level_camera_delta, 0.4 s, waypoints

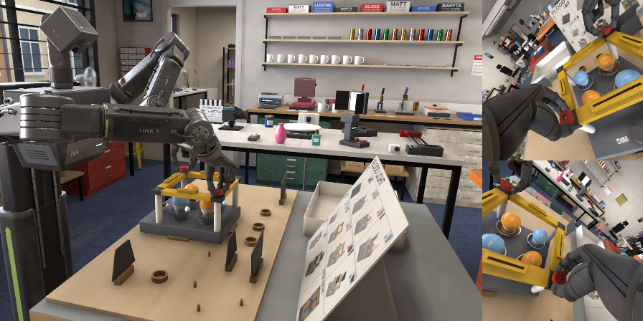R -52 317 883, -1 100 -2, 59 2 80, 18, tips 13 23 104, 20 54 105, 5 55 106, -8 34 54, -18 33 48. L -171 317 1092, 0 100 1, -100 0 2, 19, tips 13 -23 104, 20 -55 105, 5 -54 105, -9 -34 54, -18 -33 49. Base. Camera 476, 1 26 97, 100 -3 0

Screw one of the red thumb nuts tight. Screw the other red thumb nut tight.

R500500501501609499485t502513496i498492498m500492497r500500497l501500497 L500501501500605501484t501486496i499509497m499508497r500500497l501500497 B500500500
